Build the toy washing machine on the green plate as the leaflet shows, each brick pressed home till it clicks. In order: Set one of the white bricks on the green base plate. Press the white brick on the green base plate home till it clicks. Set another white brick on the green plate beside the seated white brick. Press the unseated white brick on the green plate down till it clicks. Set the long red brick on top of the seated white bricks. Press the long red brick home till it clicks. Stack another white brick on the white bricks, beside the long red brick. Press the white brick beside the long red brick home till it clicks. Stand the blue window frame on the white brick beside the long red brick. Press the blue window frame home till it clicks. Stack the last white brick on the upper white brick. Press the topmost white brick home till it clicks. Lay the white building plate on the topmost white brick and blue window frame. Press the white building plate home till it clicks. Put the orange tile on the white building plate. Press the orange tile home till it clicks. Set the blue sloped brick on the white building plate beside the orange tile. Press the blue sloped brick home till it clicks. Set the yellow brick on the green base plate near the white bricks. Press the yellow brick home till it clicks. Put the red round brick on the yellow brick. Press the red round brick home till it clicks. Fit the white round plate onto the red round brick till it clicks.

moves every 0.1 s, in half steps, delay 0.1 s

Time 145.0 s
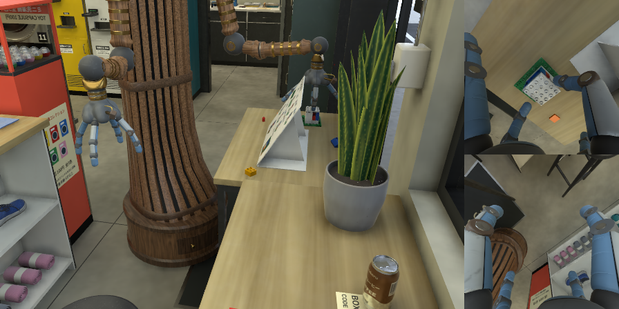C527 R393647552507599491401508509195t500390679i609500679m500609679r391500679e383593661 L599657703500600499486499401071t500545678i644500659m500454679r354500657e501591739

L498502502t500489485m500511485
L498502502t500489491m500510491
L498504502t500491496m500510497
L498504502m500504499
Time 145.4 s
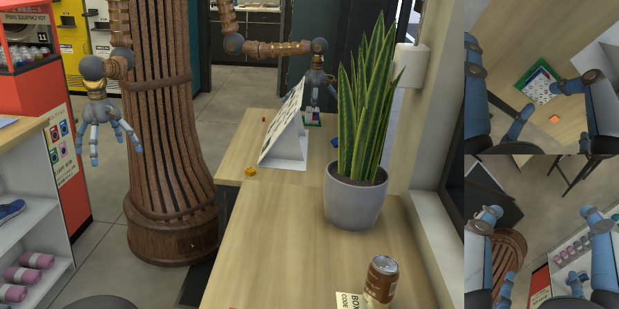C527 R393647552507599491401508509195t500390679i609500679m500609679r391500679e383593661 L599658703500600499486499401044t500532664i643500660m500468663r354500657e501591739

L498502500m500506500
L498502500t500498500m500503500
L498502502t500506501i502500498m500503498r501500501
L496504501t500497496i499500500m500510494r505500505
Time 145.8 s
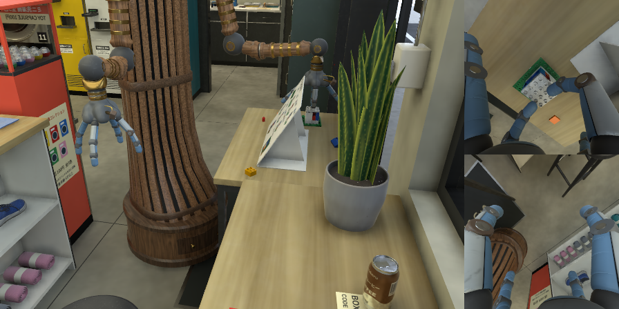C527 R393647552507599491401508509195t500390679i609500679m500609679r391500679e383593661 L599659703500600499486499401033t500527663i643500660m500474663r354500657e501591738

L496504501t500497499i504500496m500501500r500500501
L498502502i505500496r499500499
L498502502i503500497m500496503
L498504502i504500496
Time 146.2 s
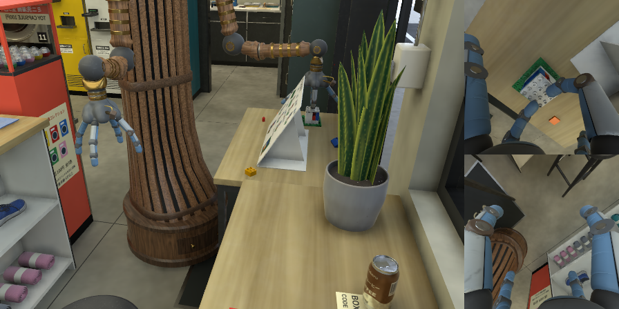C527 R393647552507599491401508509195t500390679i609500679m500609679r391500679e383593661 L598660703500600499486499401029t500525662i644500660m500477662r356500659e500591738

L498506502i502500498r497500497
L498508502r496500496
L498512500
L498516500
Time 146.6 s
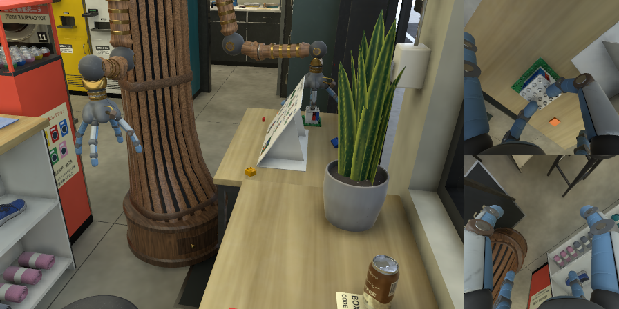C527 R393647552507599491401508509195t500390679i609500679m500609679r391500679e383593661 L598662703500600499486499401029t500525663i646500657m500476663r357500660e500591738

L500520502m500499501
L498526502t500501502m500498502
L498532502t500501502i499500501m500499502r498500498
L496536501t500500501i495500504m500502501r501500500
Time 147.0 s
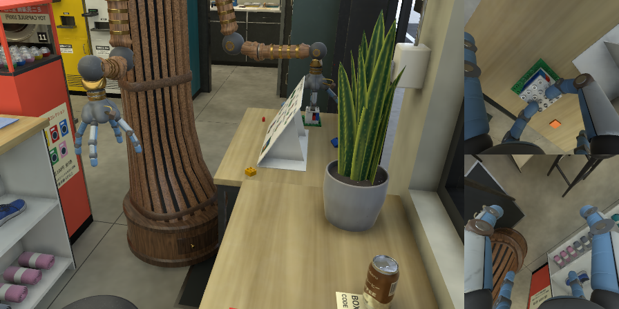C527 R392647552508599491401508509195t500390679i609500679m500609679r391500679e383593661 L599663703501600499486499401025t500523660i646500657m500479659r357500660e500591738

Lt500498500i493500506m500505499r504500503
L495524503t500496500i492500506m500507498r506500505
L495502505i492500506m500506498r505500504
L495476503i492500506m500503500r504500503
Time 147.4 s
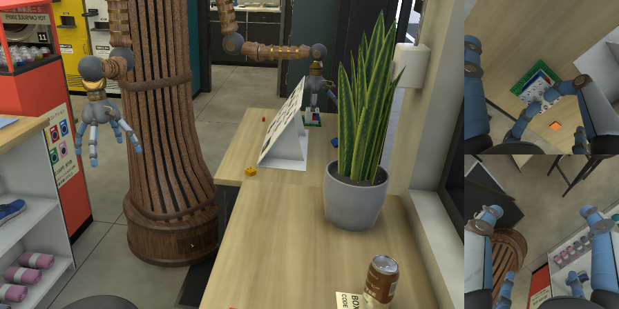C527 R392647552507599491401508509195t500390679i609500679m500609679r391500679e383593661 L599664703500600499486499401013t500518655i639500663m500485655r365500667e501591738

L498456502t500501503i492500505m500499502r504500503
L498450502t500507506i511500492m500488508r492500493
L496468501t500507505
Lr490500492
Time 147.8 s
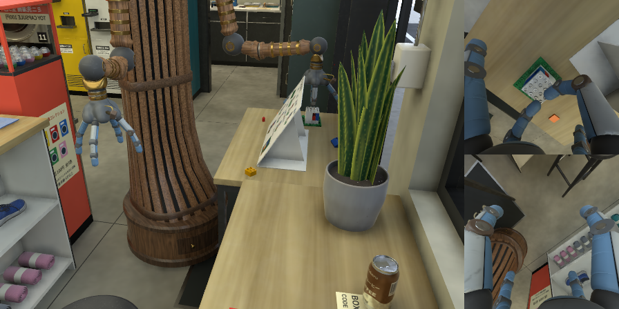C527 R393647552507599491401508509195t500390679i609500679m500609679r391500679e383593661 L598656703500600499486499401021t500521661i639500664m500481660r366500668e500591738

hold
L500498502t500501500i502500498
L492494513500506500500t500506500m500494500r495500496
L479490529500514500500r495500496
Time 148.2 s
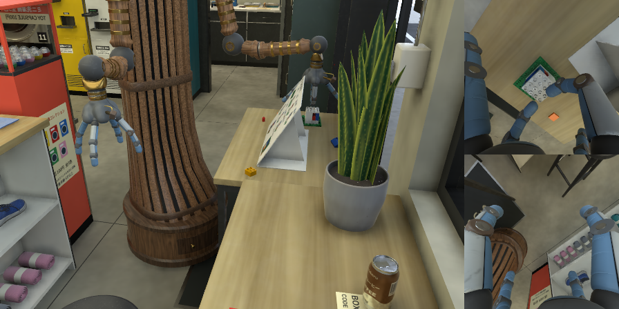C527 R393647552507599491401508509195t500390679i609500679m500609679r391500679e383593661 L598656704500600499485499401030t500525663i644500660m500475663r360500663e500591738

L473490538500522500500i503500497r495500496
L473492540500530500500r496500496
L471496537500536500500
L473498540500536500500
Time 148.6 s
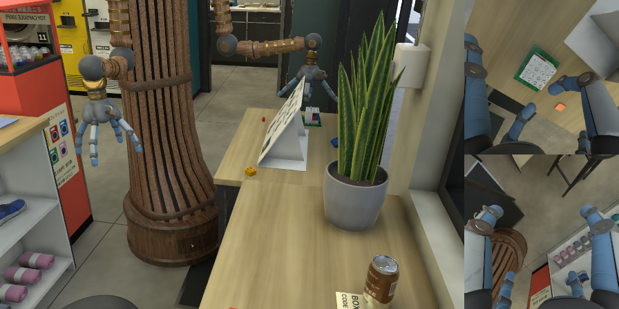C527 R393647552507599491401508509195t500390679i609500679m500609679r391500679e383593661 L592654711500600499466499406041t500530663i644500660m500470663r355500659e493592738

L474500540502536500500
L475500538502536500500
L473498538502534500500
L471500537500534500500
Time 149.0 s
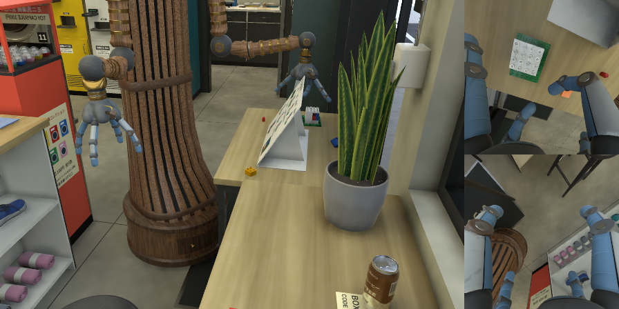C527 R393647552507599491401508509195t500390679i609500679m500609679r391500679e383593661 L587654720500600499441499419041t500530663i643500660m500470663r354500657e485593737

L471500537500536500500
L469500535502536500500
L468500533502536500500
L464500530500536500500
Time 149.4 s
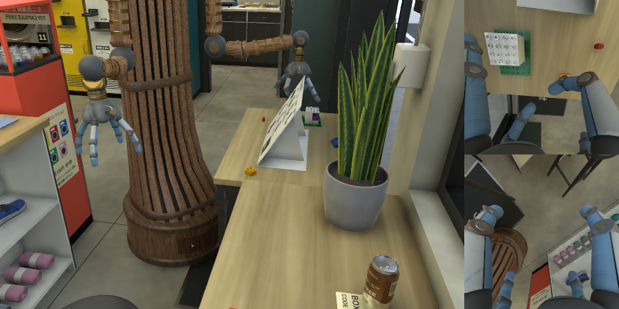C527 R393647552507599491401508509195t500390679i609500679m500609679r391500679e383593661 L580654728500600499421500439041t500530663i643500660m500470663r354500657e478593736

L462498528500534500500
L460498519502534500500
L456504508502536500500
L458508498502536500500
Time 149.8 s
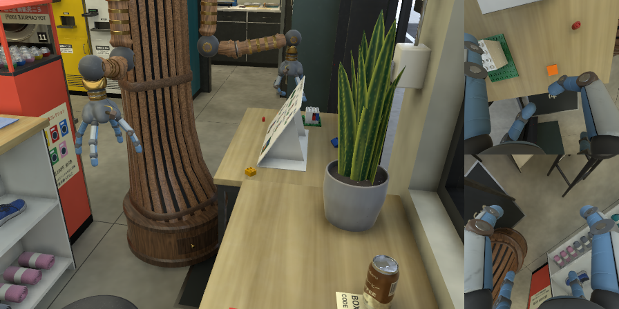C527 R393647552507599491401508509195t500390679i609500679m500609679r391500679e383593661 L572654733500600499407500463041t500530663i643500660m500470663r354500657e469593734

L462518495502536500500e465496490
L470530495500536500500e473496491
L480540496500534500500
L486544498500534500500
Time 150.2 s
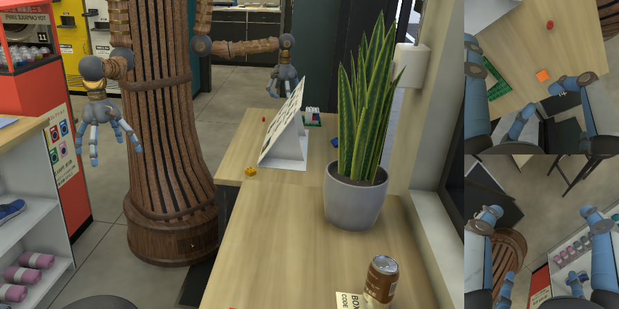C527 R393647552507599491401508509195t500390679i609500679m500609679r391500679e383593661 L564659732500600500400500491041t500530663i643500660m500470663r354500657e461592733

L494542499500530500500
L496540501500520500500
L498528502500510500500
hold
